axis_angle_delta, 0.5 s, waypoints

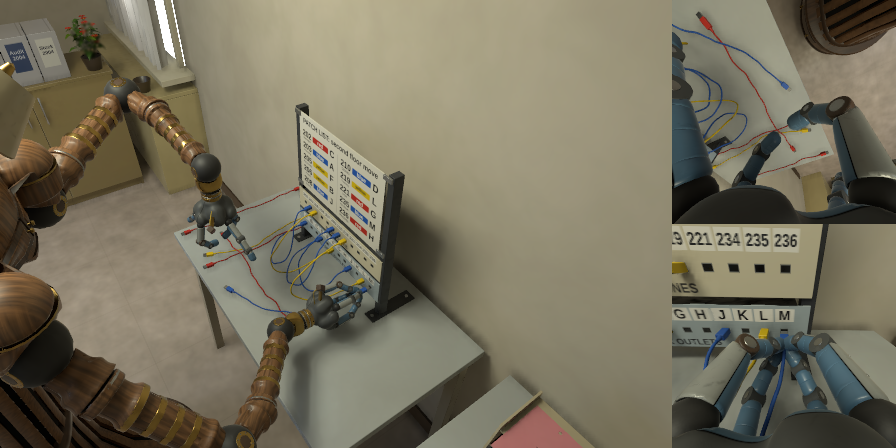R 870 -49 884, 98 17 -6, 9 -71 -69, 2, tips 0 -10 177, 12 0 177, 1 12 178, -11 -1 178. L 512 219 1027, 0 0 -100, -89 -46 0, 20, tips 0 20 163, 146 0 157, 0 -20 162, -144 0 159. Base. Camera 374 -920 2049, 33 68 -65, 91 -42 2

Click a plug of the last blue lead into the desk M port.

right position: 1.3 0.2 0.1; rotation: -0.39 0.89 -0.24 0.4; gripper: 0.0; thumb: 0.0 0.7 -0.4; index: -1.4 0.0 -0.8; middle: -0.1 -1.5 -0.9; ring: 1.6 0.1 -1.0
left position: 0.0 0.0 0.0; thumb: 0.0 0.0 -0.1; index: 0.0 0.0 0.0; middle: 0.0 0.0 0.0; ring: -0.2 0.0 -0.2
base: 0.0 0.0 0.0
